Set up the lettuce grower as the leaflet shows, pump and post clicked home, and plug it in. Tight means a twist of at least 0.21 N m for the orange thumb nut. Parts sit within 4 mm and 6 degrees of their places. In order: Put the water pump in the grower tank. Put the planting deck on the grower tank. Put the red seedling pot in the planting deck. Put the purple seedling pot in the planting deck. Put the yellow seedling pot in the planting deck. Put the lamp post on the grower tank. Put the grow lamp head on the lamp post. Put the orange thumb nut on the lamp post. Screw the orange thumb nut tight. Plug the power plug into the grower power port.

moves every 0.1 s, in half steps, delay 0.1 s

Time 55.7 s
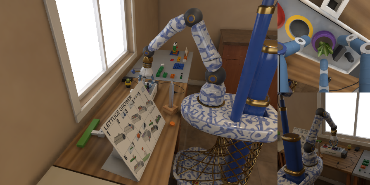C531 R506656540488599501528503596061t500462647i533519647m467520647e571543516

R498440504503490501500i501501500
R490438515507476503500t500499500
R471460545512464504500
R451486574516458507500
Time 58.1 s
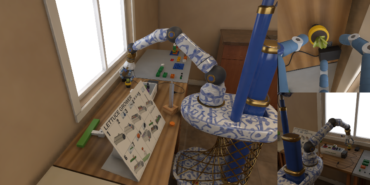C531 R473663587481597515433476571065t500459647i535520646m465521647e553571542

R497546499494500485500
R499528498
R501516502499500498500
hold
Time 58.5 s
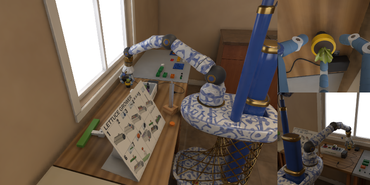C531 R473672587490599510432486572065t500459647i535520646m465521647e547583544

hold
hold
Rt500503500i498499500m503498500
Rt500506500i496498500m505497500
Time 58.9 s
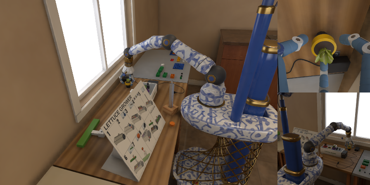C531 R473672588490599510432486572065t500459647i535520646m465521647e547583544

hold
Rt500506500i496498500m505497500
Rt500506500i496497500m505497500
Rt500506500i496497500m505497500
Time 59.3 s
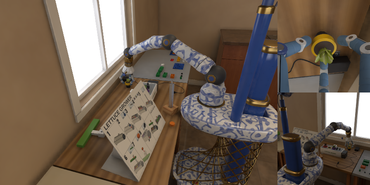C531 R473672588490599510432486572053t500466647i531518646m471517647e547583544

Rt500506500i496498500m505497500
Rt500501499i496498500m501499499
Rt500502499i499499500m502498499
Rt500507498i494496498m508494497
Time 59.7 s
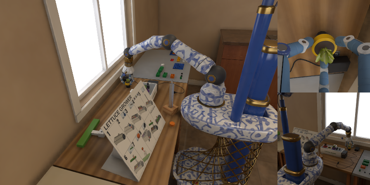C531 R473672587490599510432486572047t500470647i528516647m473516647e547583544

Rt500511497i489494496m514492495
Rt500513496i486492495m516490494
Ri486492495
R500498500
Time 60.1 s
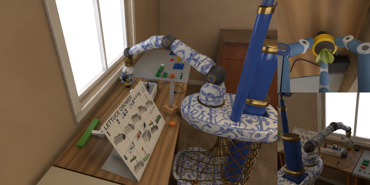C531 R473672588490599510432486572044t500471647i527515646m474516647e547583544

R499492498
R500478496
R502464485500498500500
R507452456500492500500
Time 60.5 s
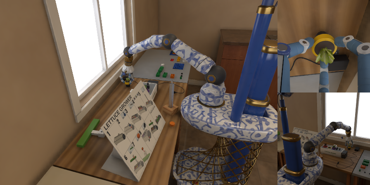C531 R473669587490599510432486572044t500471647i527515646m475516647e547582544

R509444429500486500500
R510440412499482498500e530430468
R511442409497482499500e532436467
R511442409497482499500
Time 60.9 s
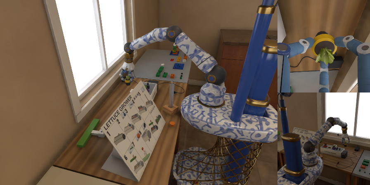C531 R475658572489599509424486564044t500471647i527515646m475516647e552569538

R511440409499482498500
R511440409499482498500
R511442409499482498500
R515448412499482498500
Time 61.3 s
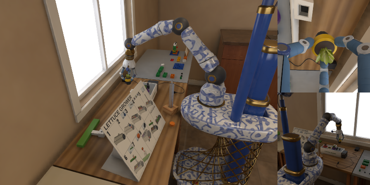C531 R478644550488599508416486552044t500471647i527515646m475516647e560554527

R519454414497482499500
R530470426497482499500
R542492438499482498500
R557518452500484500500
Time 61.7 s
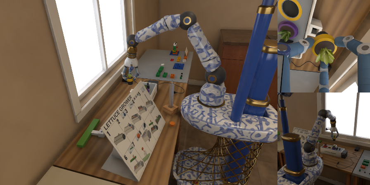C531 R484638536487599506410486542044t500471647i527515646m475516647e565548521

R566536463498484501500
R568542473497484499500
R560540480499486498500
R544530488499492498500
